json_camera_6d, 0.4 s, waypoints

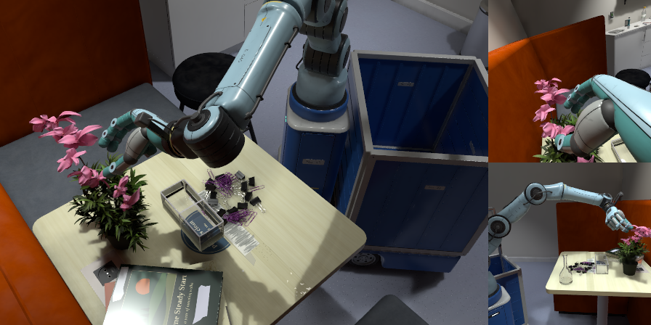R -256 -11 860, -75 55 37, -21 -73 65, 52, tips 18 21 148, 28 91 149, 7 91 149, -12 48 79, -26 47 71. Camera 1625, 2 -69 -73
{"arm": {"position": [-0.256, -0.011, 0.860], "rotation": [-0.628, -0.410, -0.661, -0.207, -0.731, 0.650], "gripper": 0.052, "thumb": [0.018, 0.021, 0.148], "index": [0.028, 0.091, 0.149], "middle": [0.007, 0.091, 0.149], "ring": [-0.012, 0.048, 0.079], "little": [-0.026, 0.047, 0.071]}}

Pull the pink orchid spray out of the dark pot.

{"arm": {"position": [-0.289, 0.015, 0.875], "rotation": [-0.621, -0.409, -0.669, -0.215, -0.731, 0.647], "gripper": 0.052, "thumb": [0.018, 0.021, 0.148], "index": [0.028, 0.091, 0.149], "middle": [0.007, 0.091, 0.149], "ring": [-0.012, 0.048, 0.079], "little": [-0.025, 0.046, 0.071]}}
